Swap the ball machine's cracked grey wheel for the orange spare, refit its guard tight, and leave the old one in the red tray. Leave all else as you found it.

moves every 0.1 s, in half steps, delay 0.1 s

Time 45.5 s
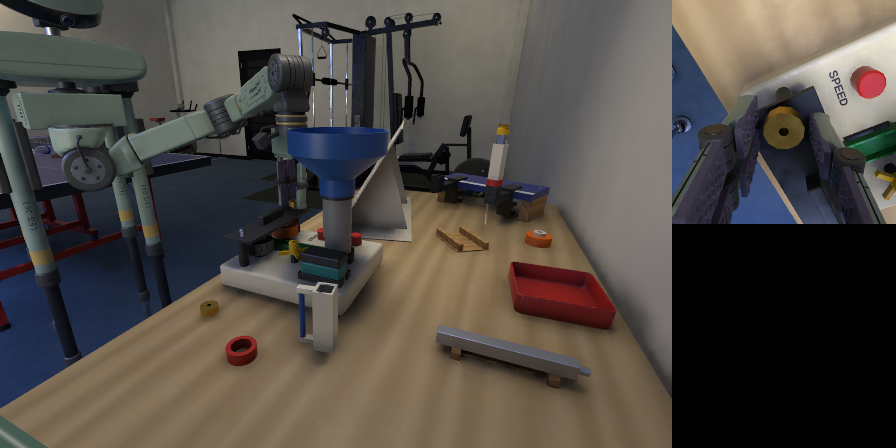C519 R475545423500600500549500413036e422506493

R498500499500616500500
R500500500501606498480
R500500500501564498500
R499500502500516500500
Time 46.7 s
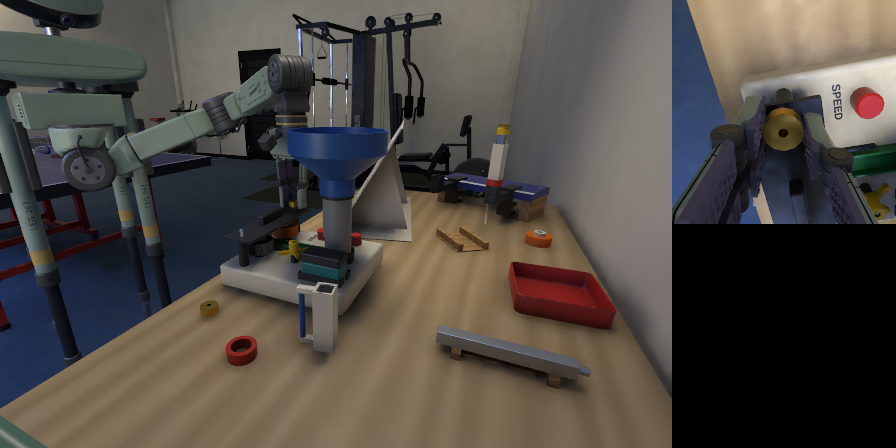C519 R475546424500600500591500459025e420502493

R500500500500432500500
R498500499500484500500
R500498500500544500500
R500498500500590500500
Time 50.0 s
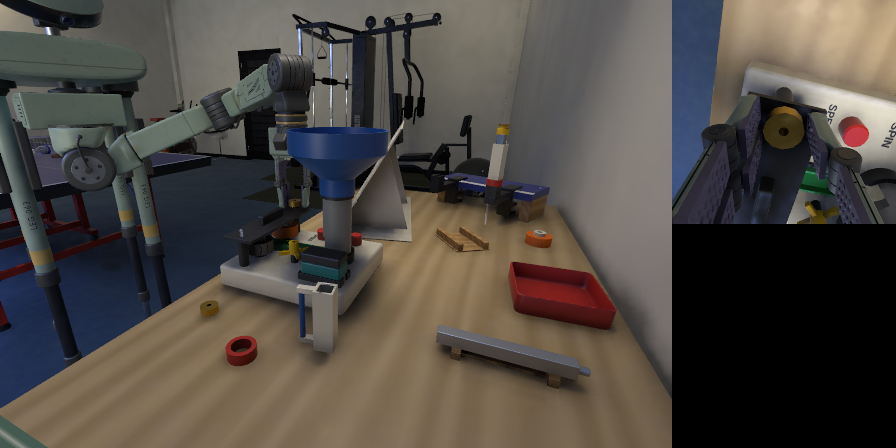C519 R475545424500600500594500467036e420503493

R500502500500610500500
R498502499500608500500
R498500499500608500500
R500500500500608500500
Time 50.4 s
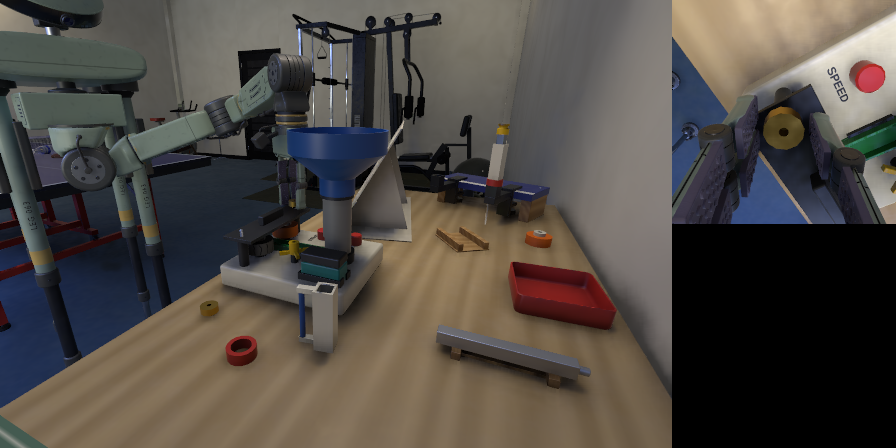C519 R475545423500600500542500409036e422507493

R500500500500608500500
R500500500500612500500
R500500500501604498480
R500500500501564498500
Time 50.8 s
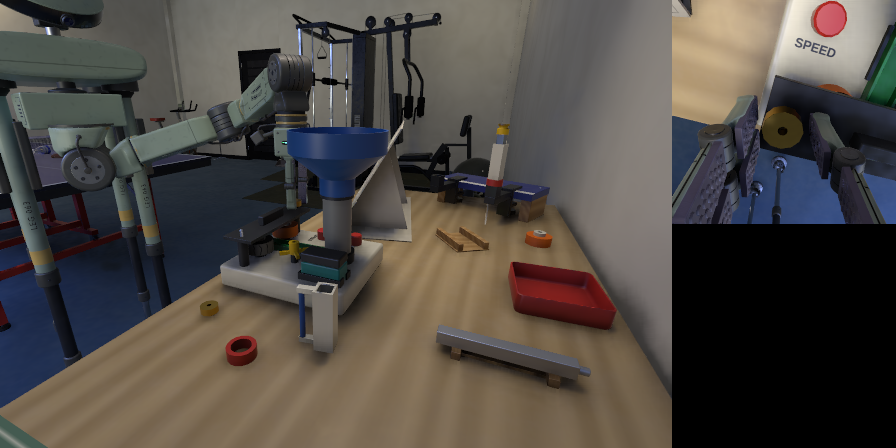C519 R475545423500600499465500406036e423511493

R500500500500514500500
R500500500500458500500
R500500500500414500500
R500500500500392500500
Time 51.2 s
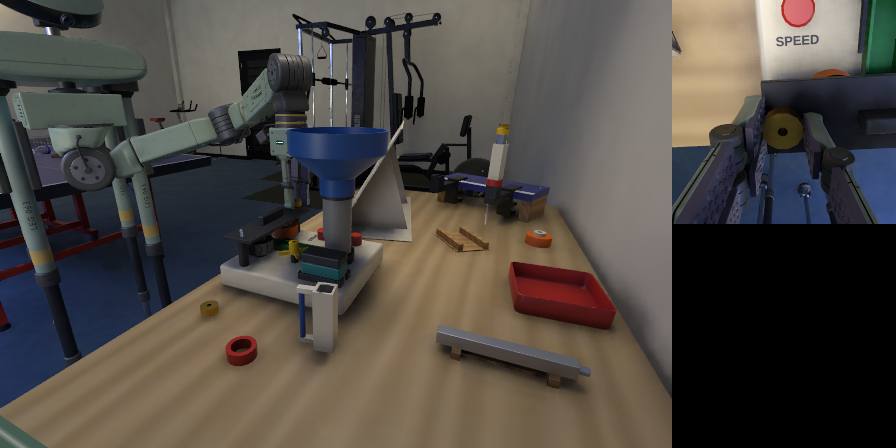C519 R475545424501600500468500405026e423510493

R500500500500388500500
R500500500499390502500
R500500500499388502500
R500500500500390500500e489474499
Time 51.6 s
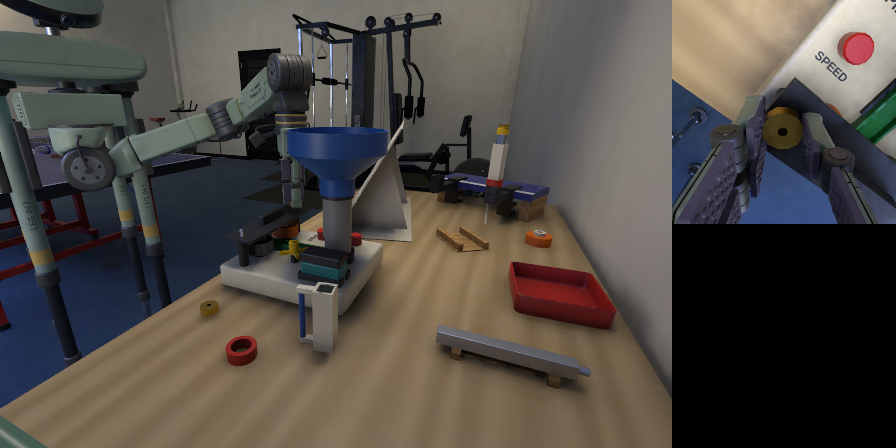C519 R475545424500600500546500411025e422506493

R499500502500390500500
R499500502500390500500
R497500501500396500511
R497500501500438500500
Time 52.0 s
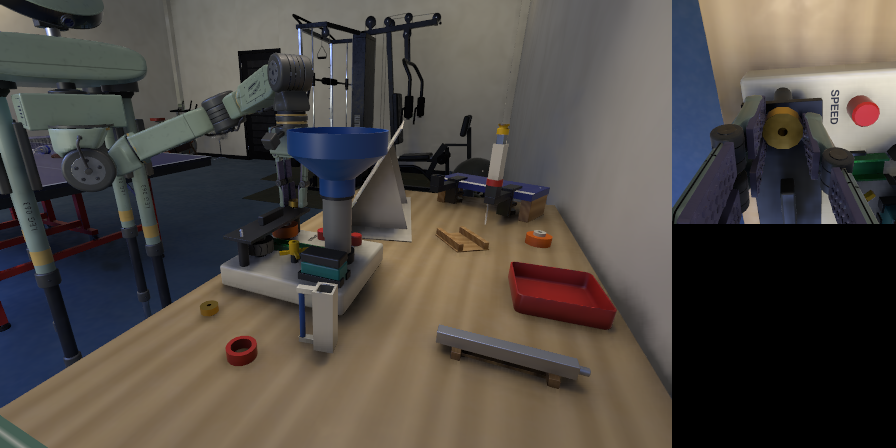C519 R475545424500600500595500469025e420501493

R498500499500484500500
R500500500500544500500
R500500500500586500500
R500500500500606500500
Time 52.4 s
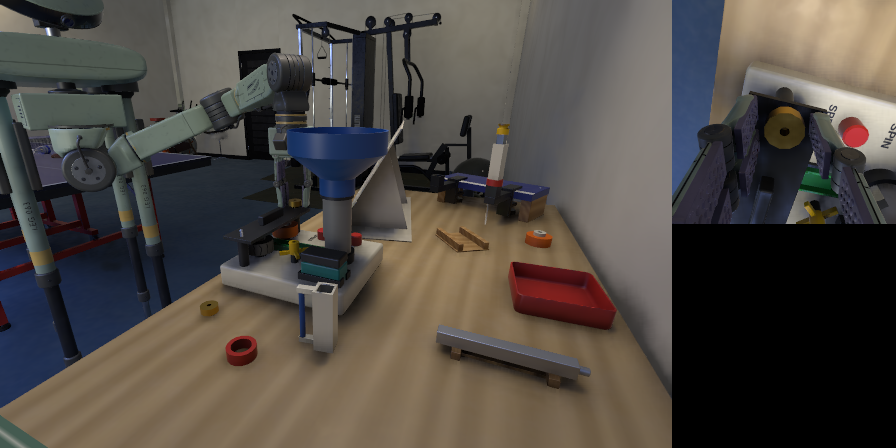C519 R475545424500600500594500467036e420503493

R501500498500610500500
R501500498500610500500
R500502500500610500500
R497500501500610500500
